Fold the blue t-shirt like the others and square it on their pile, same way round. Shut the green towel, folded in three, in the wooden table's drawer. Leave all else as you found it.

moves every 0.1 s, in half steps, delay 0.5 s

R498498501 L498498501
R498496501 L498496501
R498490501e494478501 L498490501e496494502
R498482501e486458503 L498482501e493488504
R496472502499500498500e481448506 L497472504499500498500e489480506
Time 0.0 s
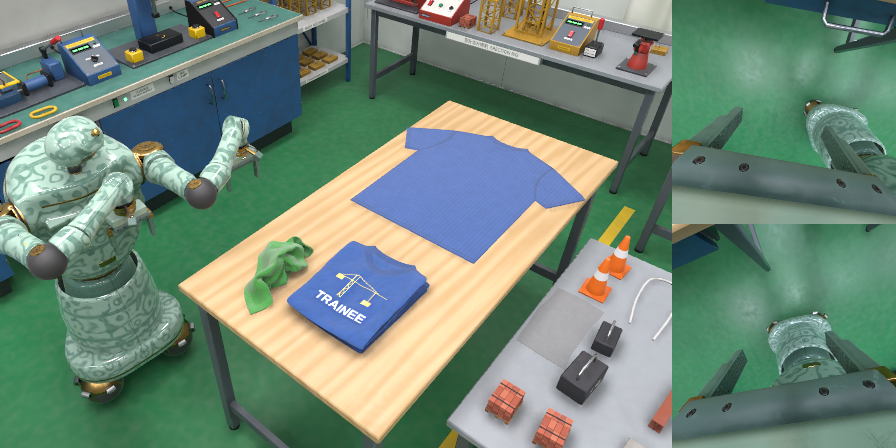C541 R343797570499600500429500429110e317752503 L416798650500600500429500430110e398758581

R499464503e480442509 L497464504e486472508
R498458501e478438510 L498458501e481466508
R498450501e476434511 L498452501e481460508
R498446501e476434511 L498448501e482456510
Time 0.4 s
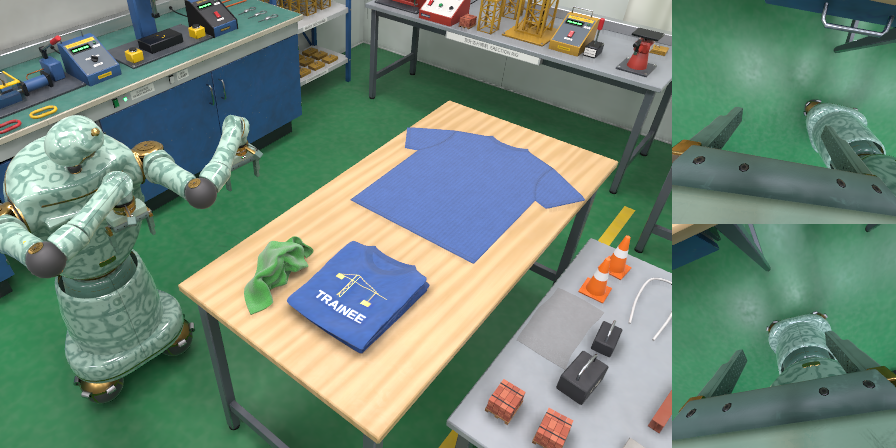C541 R343795570499600500429500429110e316747503 L416796650500600500429500430110e398756581

R498452501e479440511 L498454501e481460508
R500460500e481446510 L500458500e481464508
R500458500e481446510 L500456500e482462510
R498454501499500498500e481446510 L500456500e484460509
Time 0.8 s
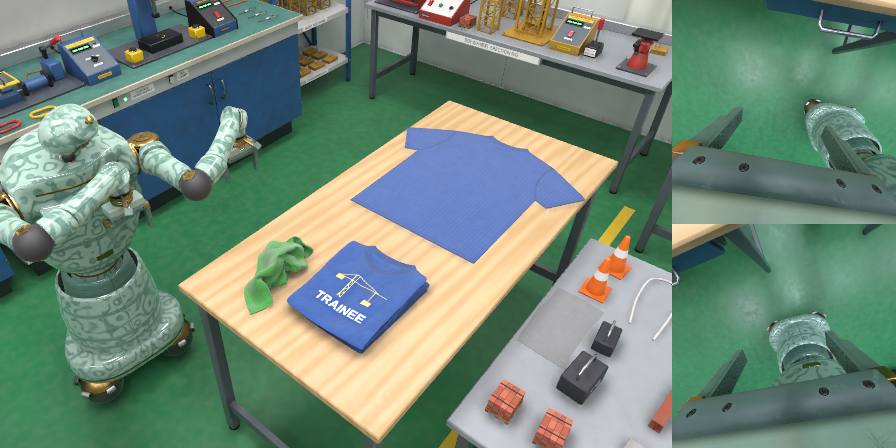C541 R343786570500600500429500429110e311734505 L416787650501600500429501430110e394749583

R498460501e482454510 L498462501e486466508
R500466500e485458510 L498466501e486470508
R500464500e485456510 L500462500e487468509
R498460501e485454510 L498460501e487466509
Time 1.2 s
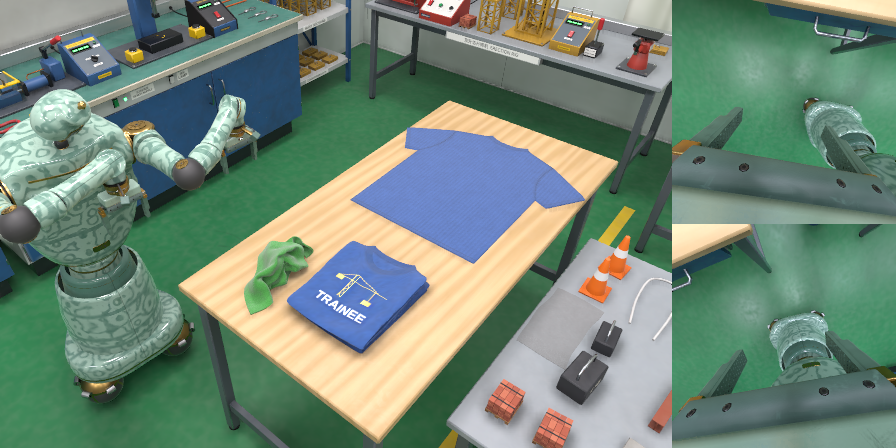C541 R343776570500600500429500429110e307721507 L416777650501600500429501430110e390740585

R498460501e485454510 L498460501e486464508
R500460500e485454510 L500462500e486464508
R500464500e487458509 L500464500e487468509
R498460501e485454510 L500460500e487464509
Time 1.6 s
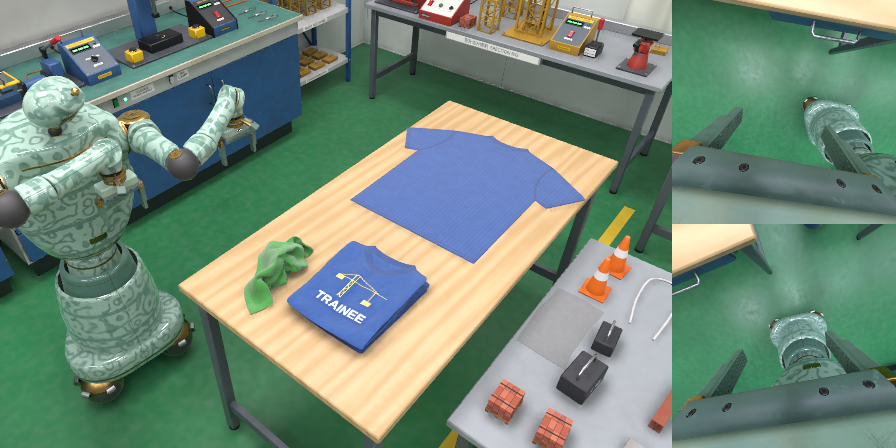C541 R343767570500600499429500429110e303711510 L416768650501600500429501430110e387733586

R498458501e485452510 L498458501e487462509
R498456501e485450510 L498456501e489460508
R500462500e487456509 L498460501e490466507
R499466498e490462507 L500466500e490470507
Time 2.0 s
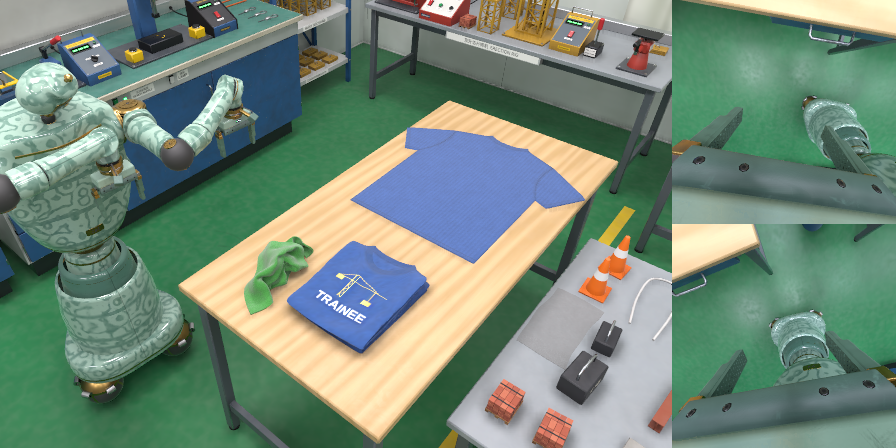C541 R343760570500600499429500429110e300702512 L416761650501600500429501430110e384726588

R499466498e490462507 L500466500e489470508
R500456500e488452511 L500458500e489462508
R499460503e490456510 L498460501e490464507
R498464501e491460509 L498464501e490468507
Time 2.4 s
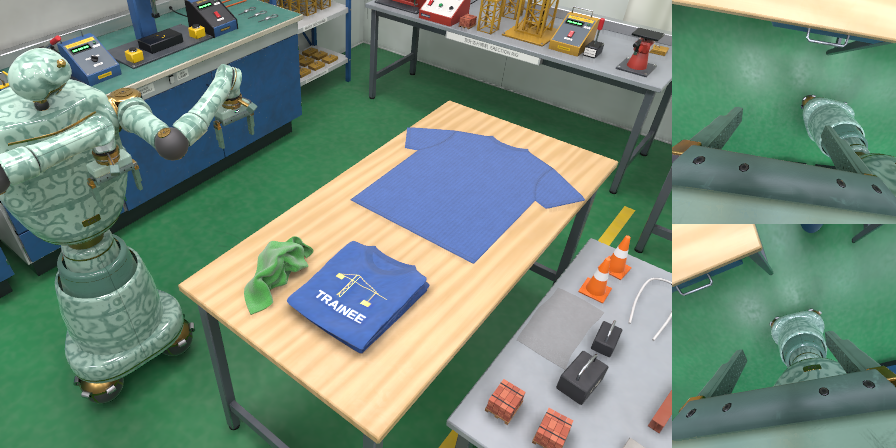C541 R343751570500600499429500429110e297692514 L416752650501600500429501430110e382718590

R500462500e490456507 L500462500e490464507
R500458500e490454510 L500458500e490462507
R498460501e491456509 L498460501e492464507
R500464500501500502500e492460507 L500464500e492466507
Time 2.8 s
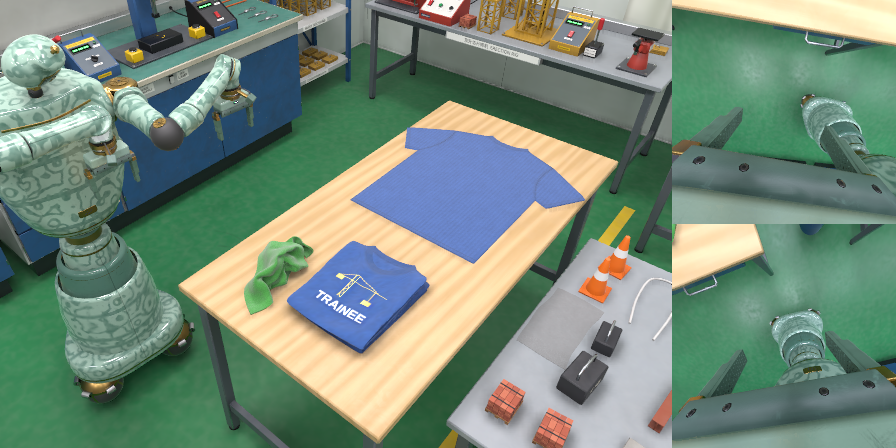C541 R343743570500600499429500429110e295683516 L416745650501600500429501430110e379711591

R502462499e492458507 L500462500e492464507
R500460500e490456507 L500460500e492464507
R498460501e490456507 L500460500e492466507
R498462501e492458507 L500464500e492468507
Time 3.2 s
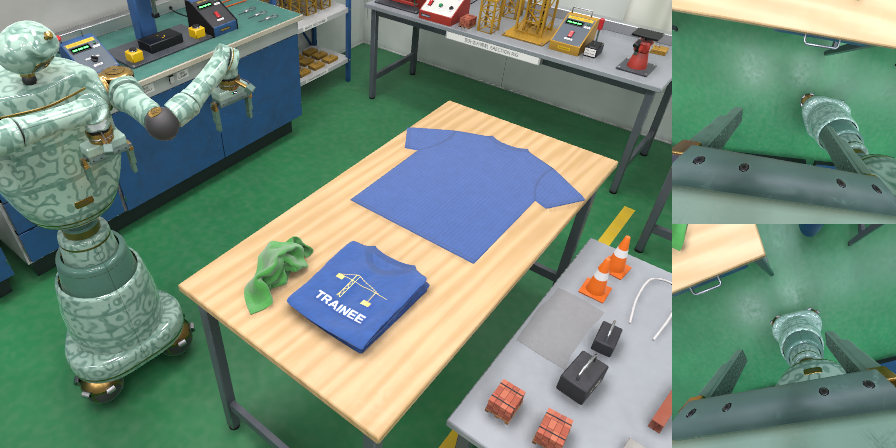C541 R343735570500600499429500429110e293673518 L416736650501600500429501430110e377703593

R500470500e494460506 L500468500e492472507
R499478498e496468505 L500476500e494480506
R500484500e495476503 L500484500501500502500
R500492500
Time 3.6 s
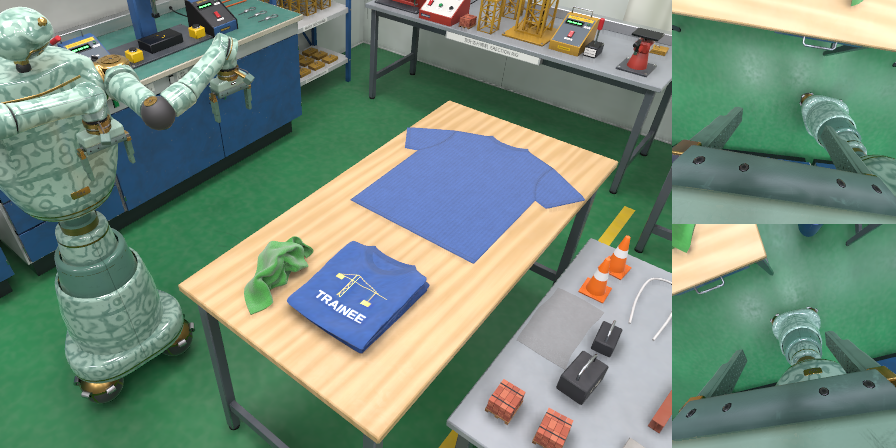C541 R343727570499600500429500429110e291664520 L416728650501600500429501430110e376696594

hold
hold
L498498501
hold
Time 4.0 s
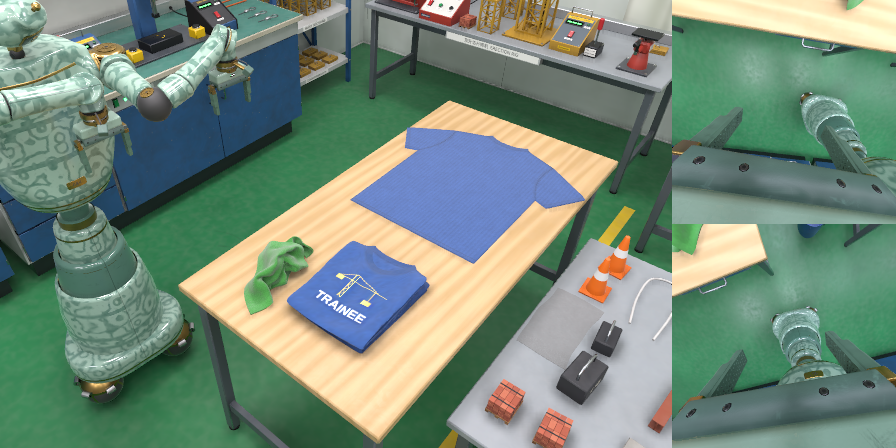C541 R343722570499600500429500429110e291657521 L416723650500600500429500430110e374691595

hold
R500496500502502499500
R500494500504504498500
R499488503505510497500e492490498
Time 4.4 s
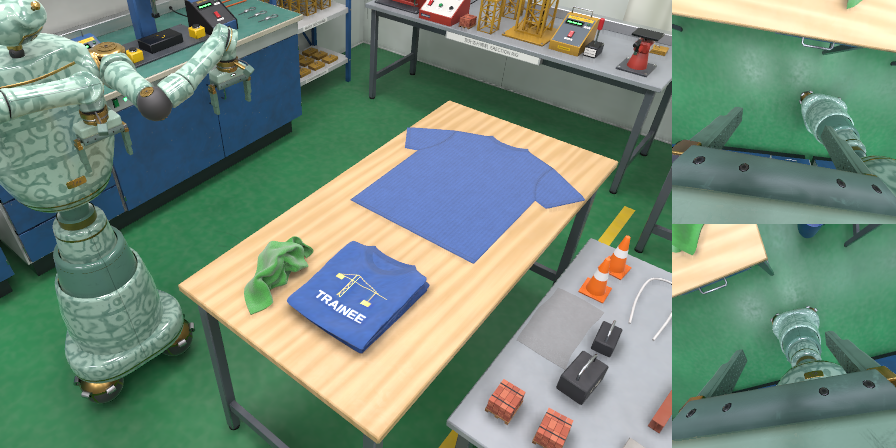C541 R343722570499600500429499429110e291657521 L416723650500600500429500430110e375691595

R501480506508516498500e490486499
R502472508512522496500e485486494
R505466509518528495500e478486489
R506458511521534493500e473482487
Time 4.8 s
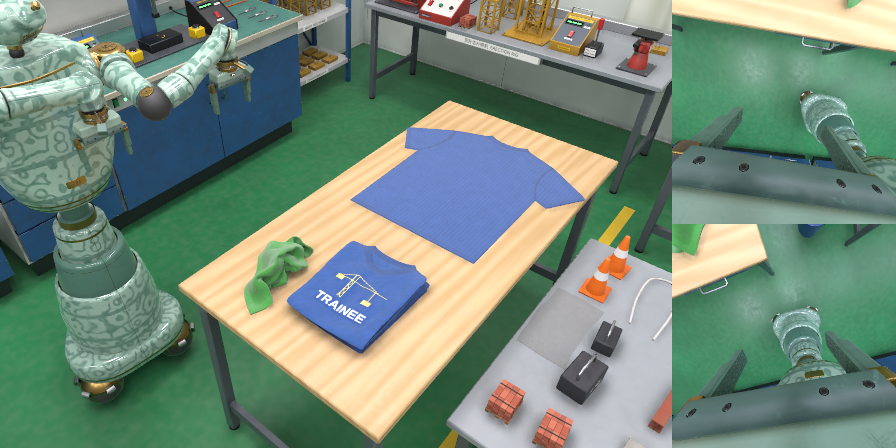C541 R343721570500600502428501431110e290657520 L416723650500600500429500430110e374691595

R507448512524540494500e470480487
R507440517528544494500e466478487
R506434524536546494500e463478486
R506428531543550495500e457478484
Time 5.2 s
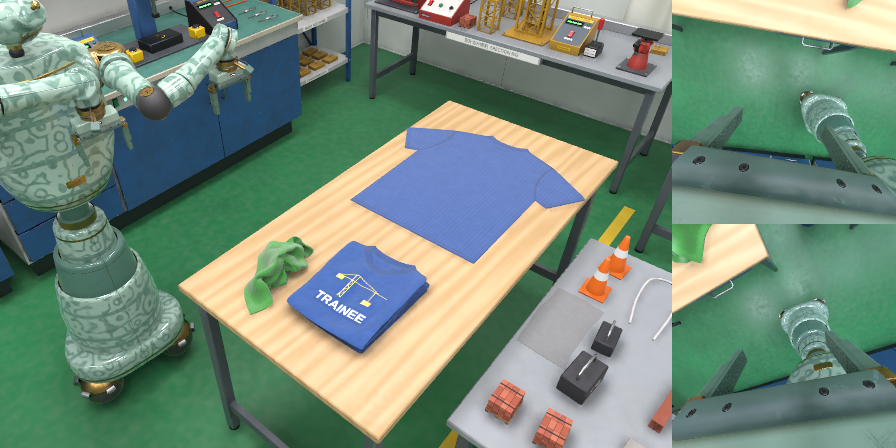C541 R344715571504599511416510446110e287654519 L416723650500600500429500430110e374691595

R506424540550550496500e457480484
R504430550555546500500e463486486
R505442559557538501500e471492488
R506456561557532501500e478498489
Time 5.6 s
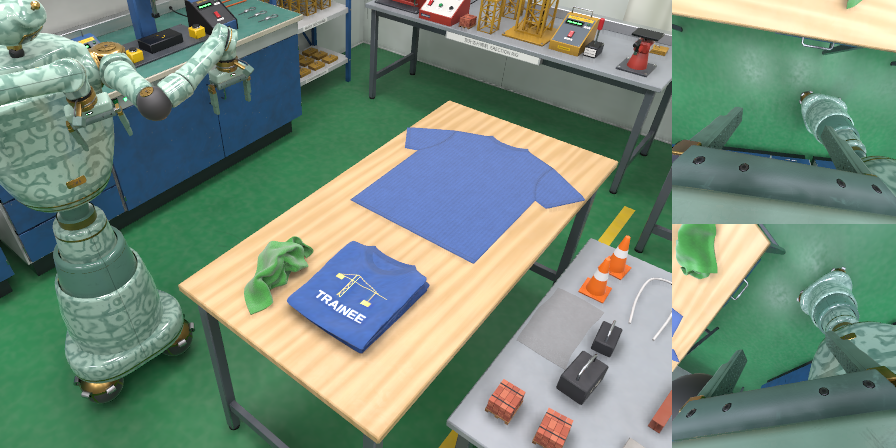C541 R346704575514595527406521475110e280650517 L416723650500600500429500430110e374691595

R508462557559532504500e483502489
R512460551561536508500e484502491
R515458540562540510500e484502491
R521456525564544513500e483504489
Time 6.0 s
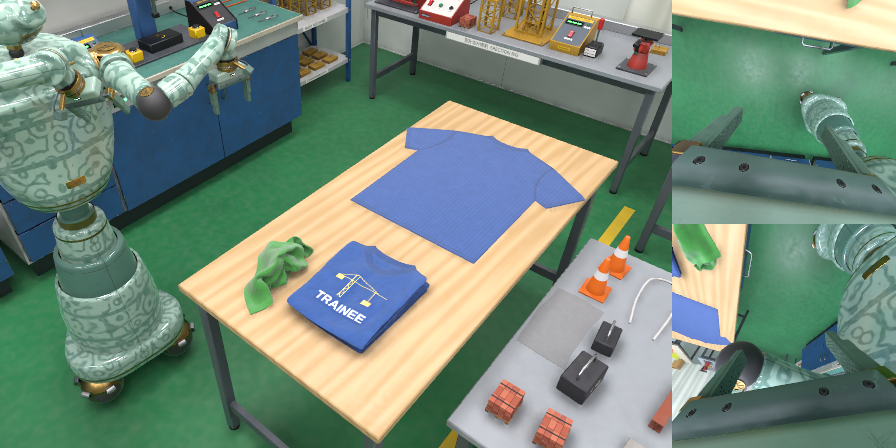C541 R347690585528580553404523517110e272646514 L416723650500600500429500430110e374691595

R527456508566548517500e484504488
R538460486568554520500
R551464459571564525500
R561470428575572530500
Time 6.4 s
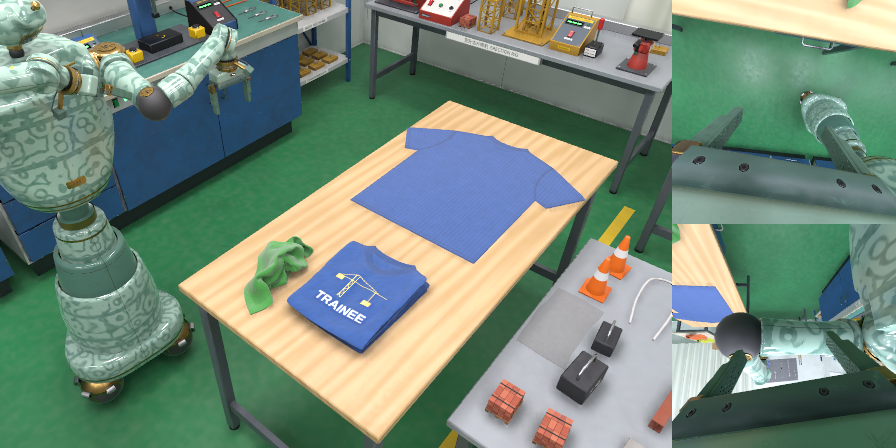C541 R350680596545550574415500552110e268646512 L416723650500600500429500430110e374691595

R569476397580578534500e487510489
R567484368585580538500e486512487
R558494348589580538500e484506491
R544502342591580537500e482502492
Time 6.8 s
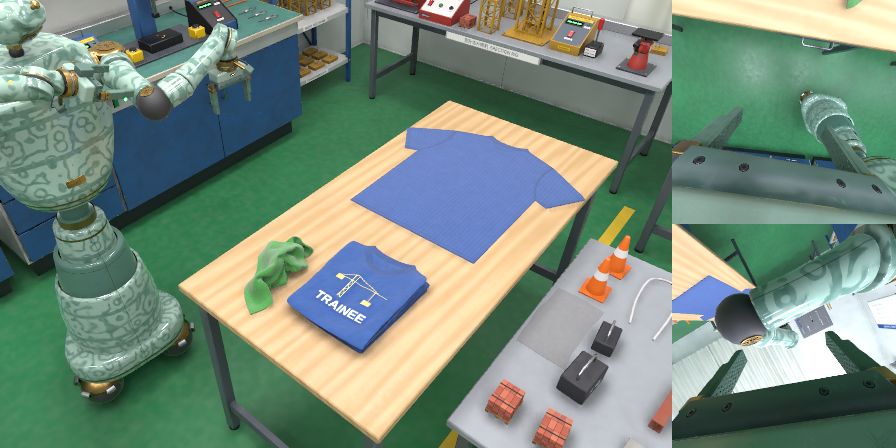C541 R358673593567525570441461571110e265646510 L416723650500600500429500430110e374691595

R525514341590580535500
R506530347589580534500
R487542355587580530500
R471552368581578529500e485504492
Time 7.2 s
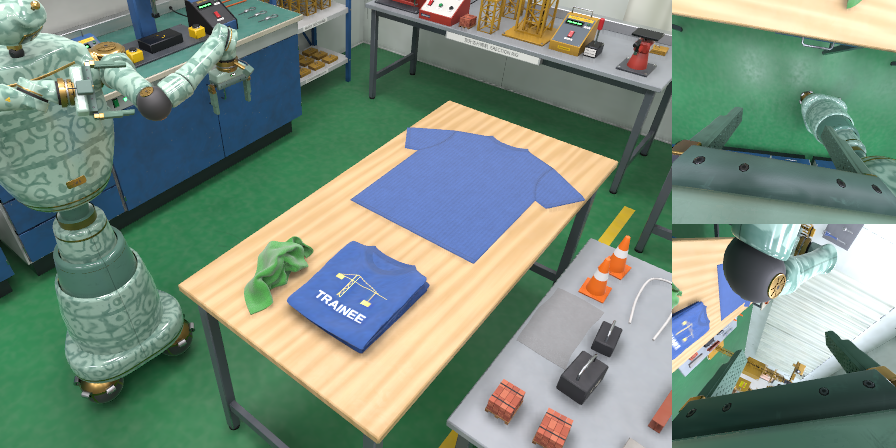C541 R372670567593515534497413549110e262648508 L416723649500600500429500430110e374691595

R457556382578576526500e485506492
R445560402573574526500e485504494
R435560422569572526500e486502496
R429558441564570526500e487498498
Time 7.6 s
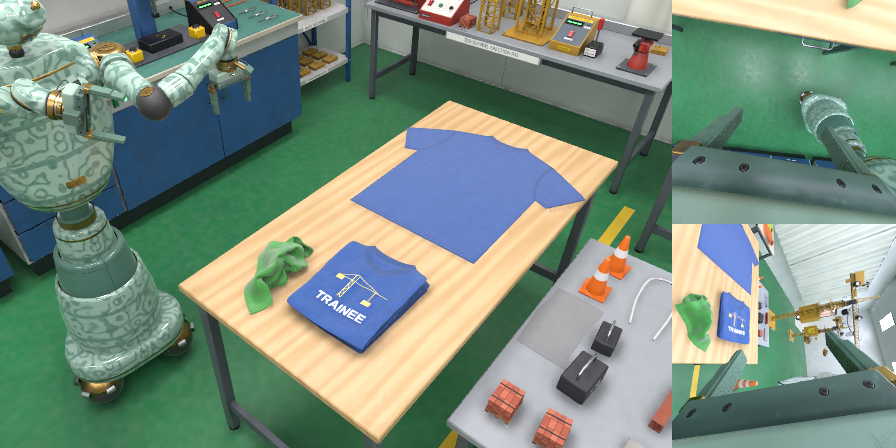C541 R374676534594532492529407476110e258648506 L416723650500600500429500430110e374691595

R426554456559566525500e487500498
R427548471554560523500e487500498
R430542484551556522500e489502497
R432532492546554523500e489502497
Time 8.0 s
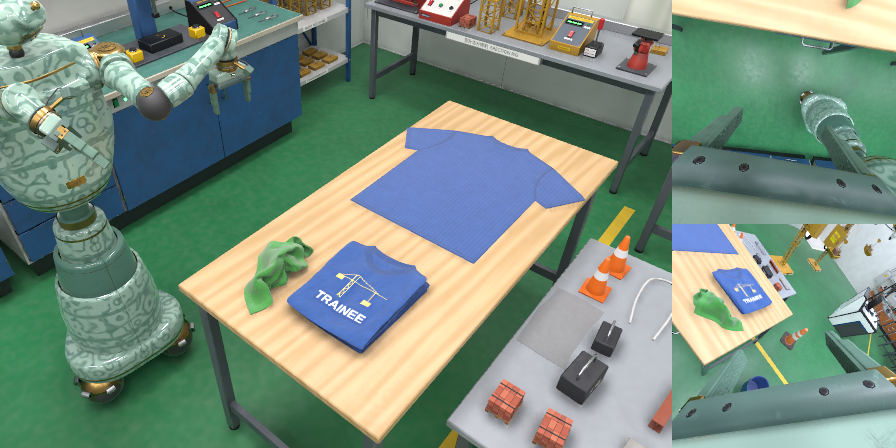C541 R361691511570564469511447416110e254650505 L416723650500600500429500430110e374691595

R432524496542550523500e489502497
R437514498535546522500e489502497
R441504496529544521500e490508494
R446498493524538519500e487510493
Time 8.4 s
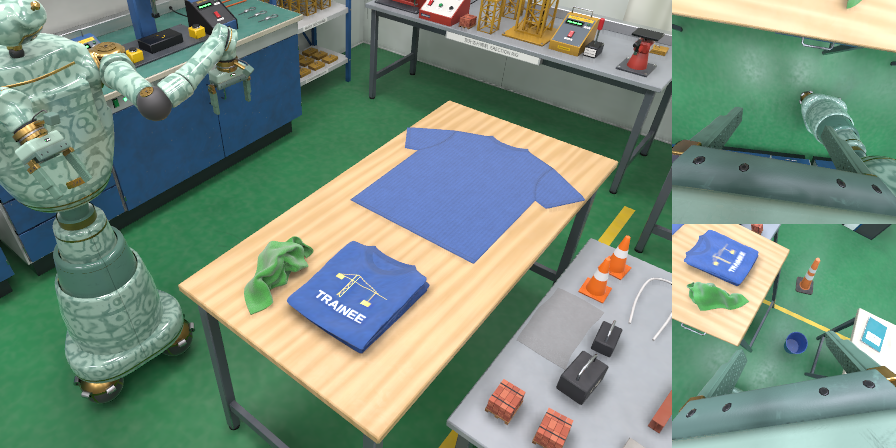C541 R345701506544586473476482405110e251650504 L416723650500600500429500430110e374691595

R454494491518532516500e488508495
R463492490513526511500e491506496
R470492491509522509500e491506496
R476494493506516506500e494506497
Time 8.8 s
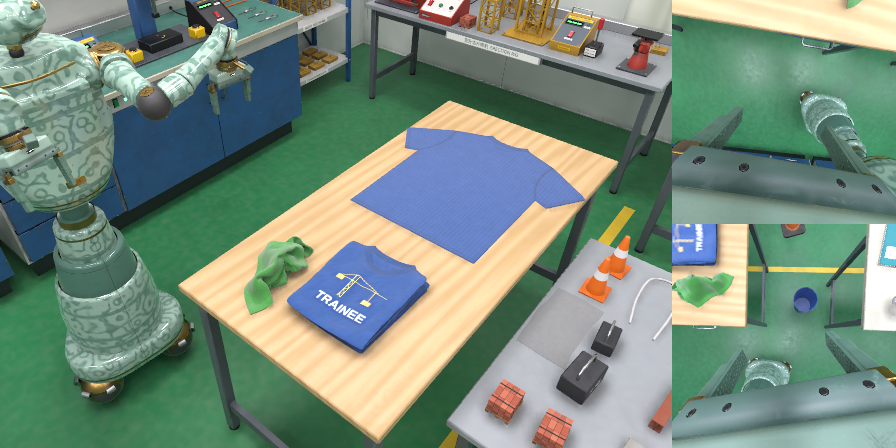C541 R333703505525595483449497414110e248651503 L416723650500600500429500430110e374691595

R483494493503510505500e496504497
R489496497502506504500e499502498
R495498498
hold
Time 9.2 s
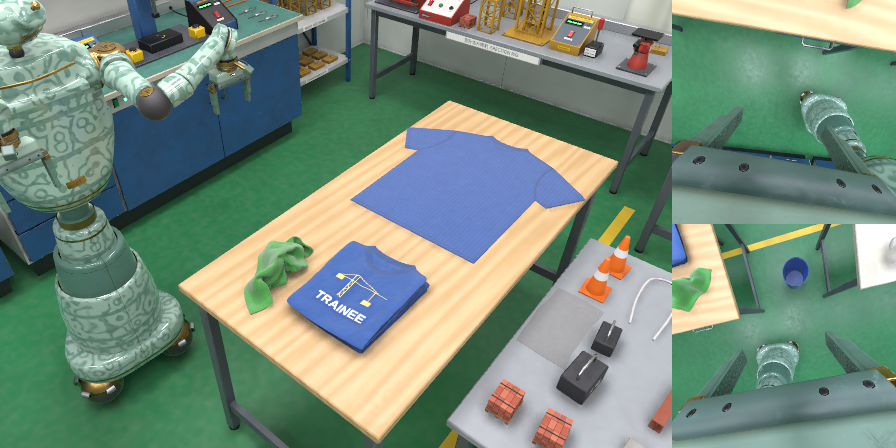C541 R325702503513599489433501426110e245653502 L416723650500600500429500430110e374691595

hold
hold
hold
L501496502501498497500
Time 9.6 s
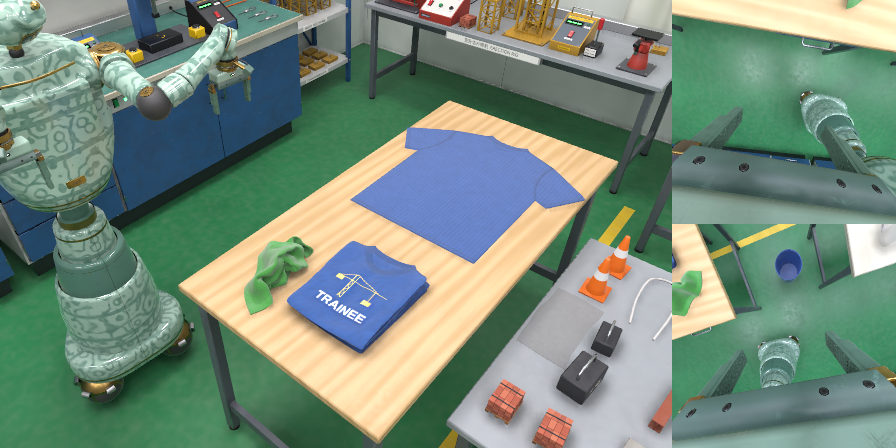C541 R322702502510599490429500430110e244654501 L416723650500600500429500430110e374691595

L501492502501494497500
L502488504503490496500
L505484504504488495500
L505480504505484493500
L507476505506480490500
L507470505506476490500
L507466505507474487500
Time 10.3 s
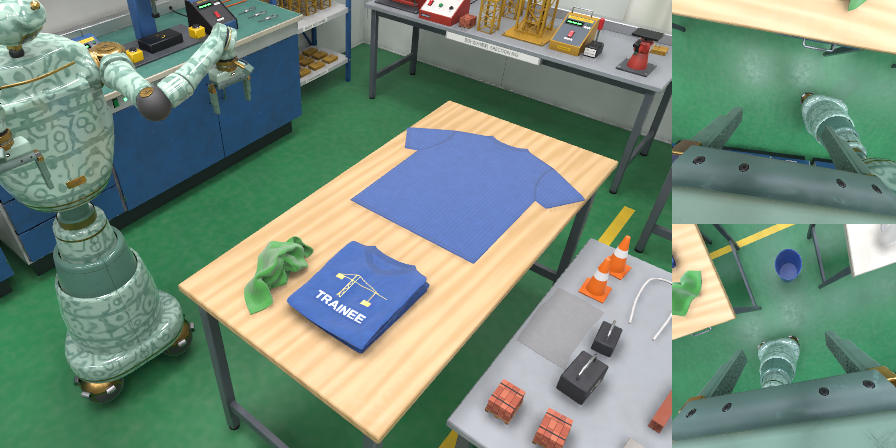C541 R322702502510599490429500429110e244654501 L416722650501600501431502428110e374691595

L506462503508470485500
L508458502507466483500e496506497
L507454501507464480500e496504497
L508450498505462477500e496508497
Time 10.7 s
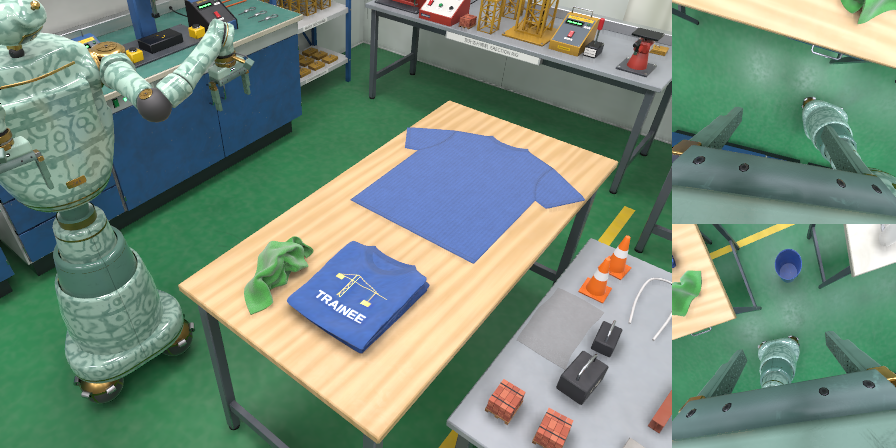C541 R322702502510599490429500429110e244654501 L418718651507600506441509420110e374692595

L506446494505460475500e496510497
L505440493504458470500e497512499
L502438487502456467500e495514498
L499436482501456463500e495514498
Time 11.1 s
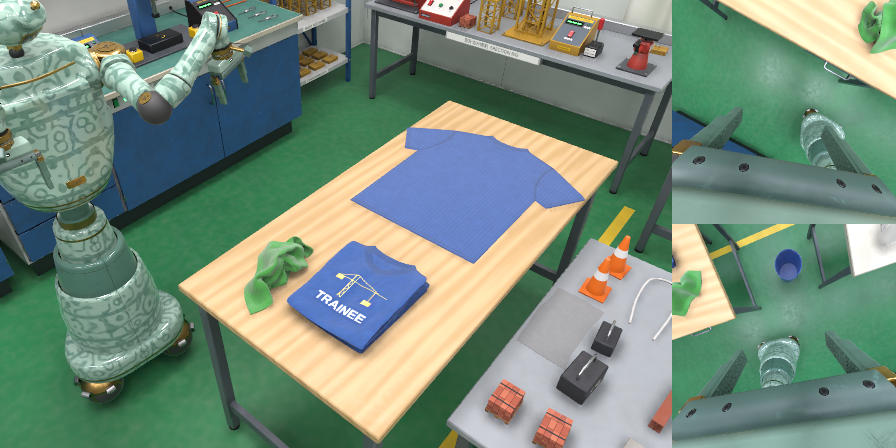C541 R322702502510599490429500429110e244654501 L420708651518597515466520408110e374694595

L497434477497456461500e494516497
L495434471495454457500e494518497
L492432464490456453500e492518498
L486432458488458448500e493520499
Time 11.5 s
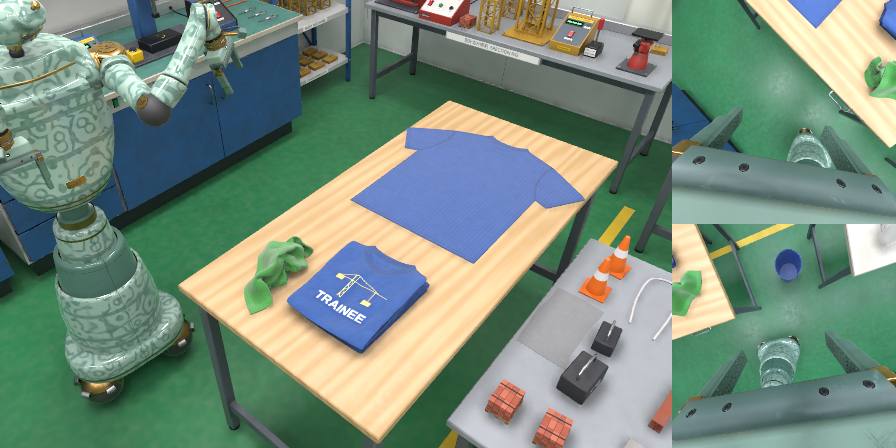C541 R322702502510599490429500429110e244654501 L421697649530592524496526404110e373697594

L480432451484460445500e493520499
L477436444480462442500e489522497
L472438436477466440500e486522496
L465442428471472438500e487526498
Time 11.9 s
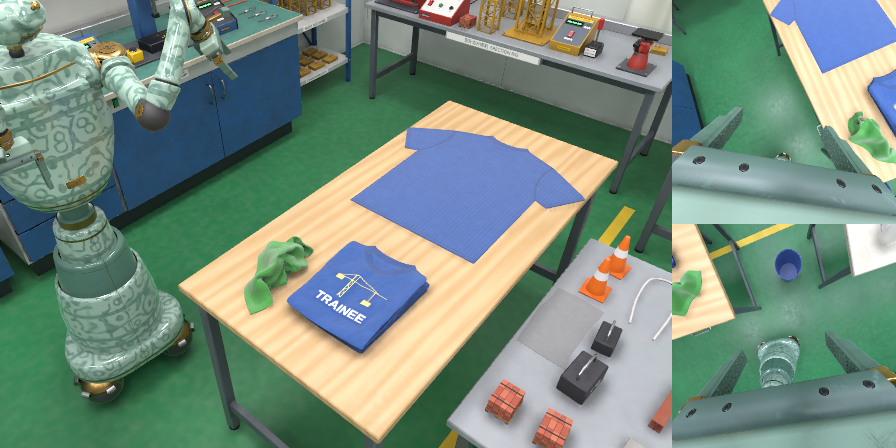C541 R322702502510599490429500429110e244654501 L420683644547581535536518408110e371700594

L459448420467478436500e486526499
L452456415462482434500e486530499
L444464410458490434500e484532500
L437470405455498433500e485532501
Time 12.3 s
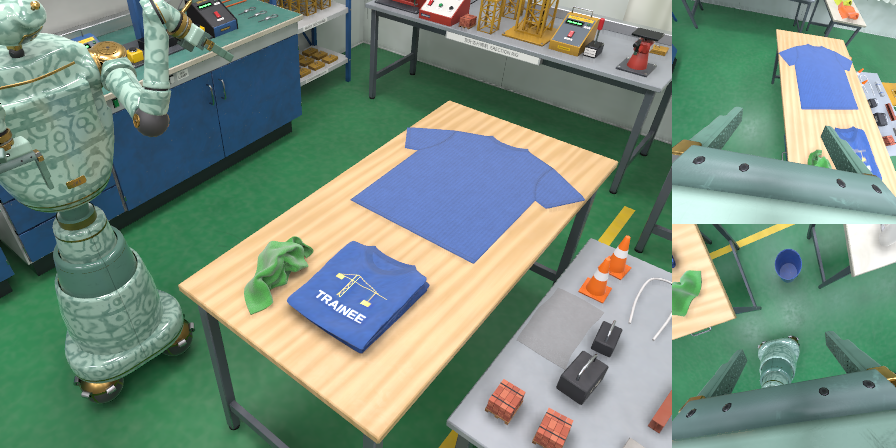C541 R322702502510599490429500429110e244654501 L415669632566563542562486423110e369705593

L438470402462510434500e493532508
L455466408490526444500e517526523
L481460428527534458500e541512534
L503458446554530469500e552502542
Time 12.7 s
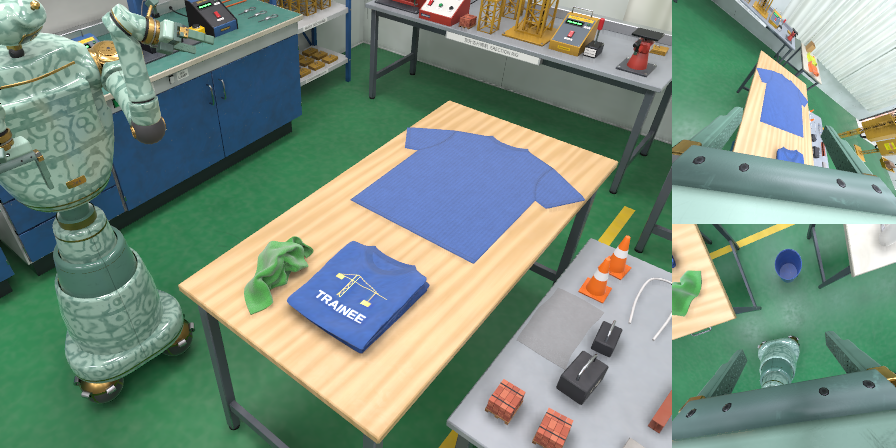C541 R322702502510599490429500429110e244654501 L404658612586534539551434445110e366711593

L511458453565524474500e556496545
L509460450572522473500e556492549
L503468442573522472500e553492551
L497476436574522469500e553490556
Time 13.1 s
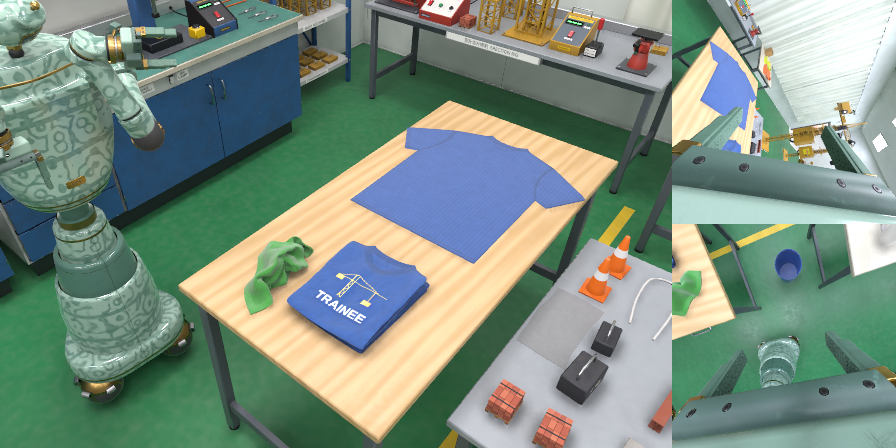C541 R322702502510599490429500429110e244654501 L394651593598499522511416447110e369716597

L494488430576522468500e553488560
L490504428576524468500e547488561
L487518425576526468500
L482532425576526468500
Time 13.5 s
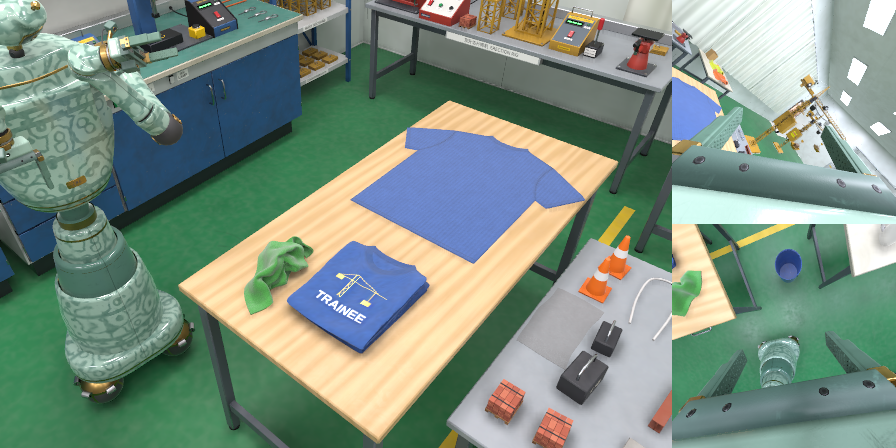C541 R322702502510599490429500429110e244654501 L395643582596474498486452413110e380715606

L482540433580522459500e544476576
L489532447584512441500e545464592
L501510468583500418500e544452606
L508486486573488404500e539446609
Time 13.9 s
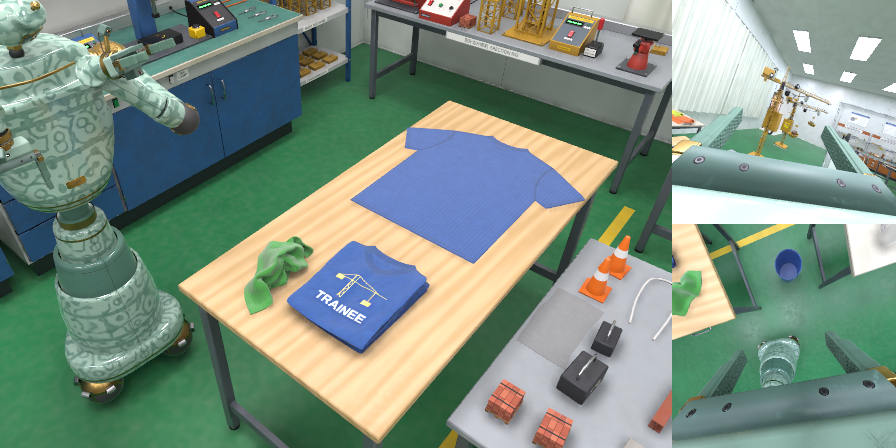C541 R322702502510599490429500429110e244654501 L393644568587462469467501406110e390713619

L513468500562476391500e526448602
L514456501551464379500e515454587
L509456500544454367500e508460573
L499474489542450359500e505468563
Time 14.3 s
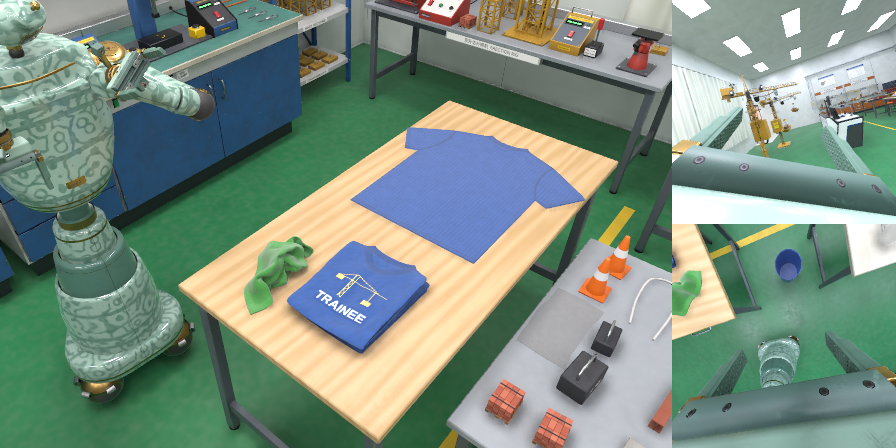C541 R322702502510599490429500429110e244654501 L391651555568462438471564429110e399706637

L485496476544456363500e501470547
L469522460544468376500e501472531
L450540450545484394500
L435552444544498410500
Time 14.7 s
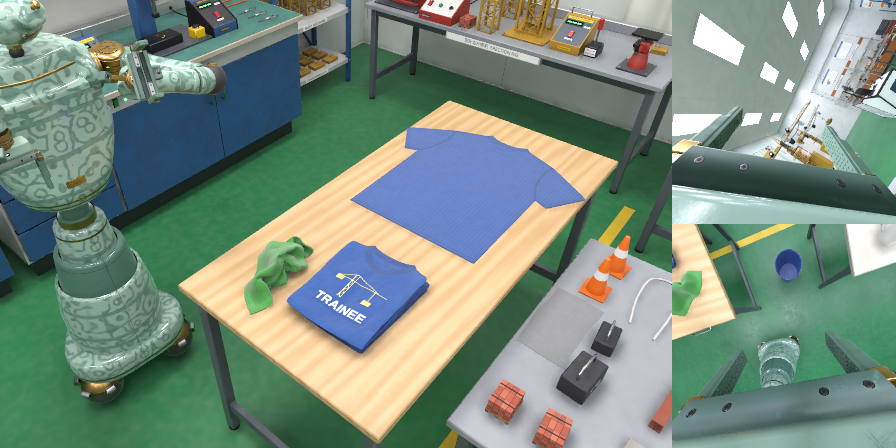C541 R322702502510599490429500429110e244654501 L394645554544444429547581465110e403696655

L426556447543510420500
L424562457541516425500
L431568469541518428500
L441574480537520430500e498470480
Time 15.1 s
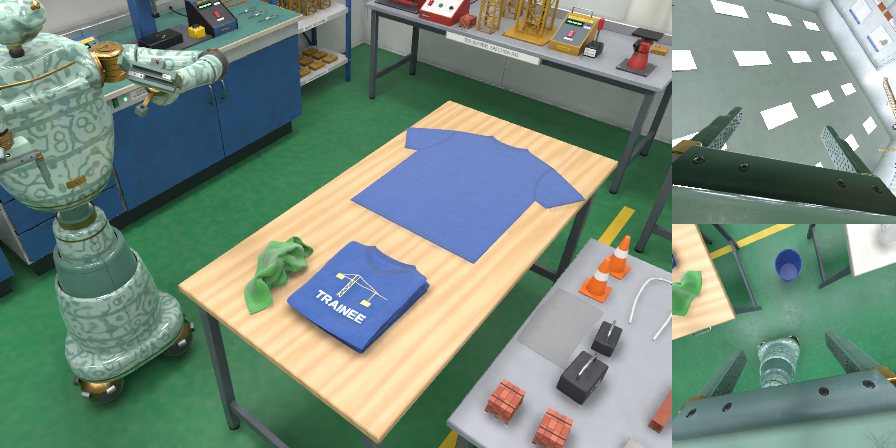C541 R322702502510599490429500429110e244654501 L390647547507443418599511502110e403690661

L453576489536520433500e497472481
L462576502535522435500e497466486
Re500498500 L476576511534522436500e495464487
L485574519533524439500
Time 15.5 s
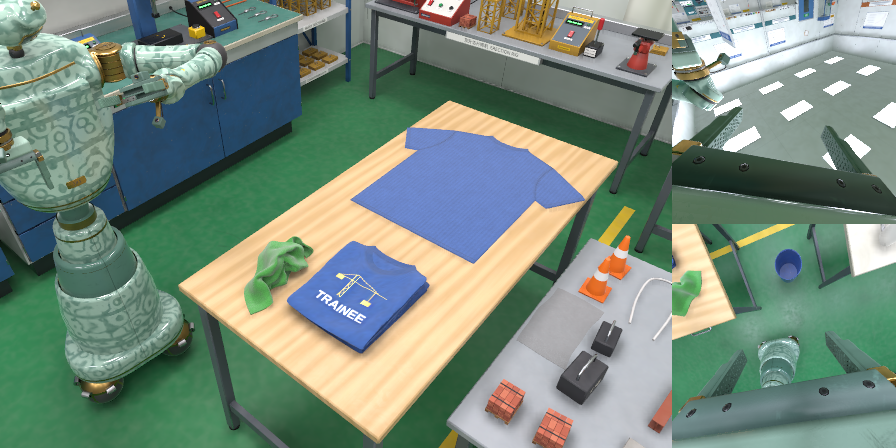C541 R322702502510599490429500429110e244654501 L373662536473480406586450486110e403683658

L495572525532524442500
L506564531531524444500
L513558536530524447500e492464489
L517550541530524450500e491462491
